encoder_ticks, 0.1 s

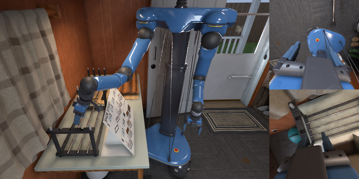R joints 2 53 58 -22 -101 64, 728 -324 1019, 12 -37 -92, -95 -31 0, 50. L joints 6 -31 115 0 -83 0, 232 231 712, 0 0 -100, 10 -100 0, 94. Torso joints 675. Base. Camera 1154 204 1549, -78 -37 -50, -43 90 -1
2076,2649,2704,1803,896,2771,50,2114,1690,3352,2048,1100,2046,94,675,0,0,2048

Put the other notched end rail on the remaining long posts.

2093,2607,2777,1786,848,2798,48,2115,1690,3352,2048,1101,2045,94,675,0,0,2048
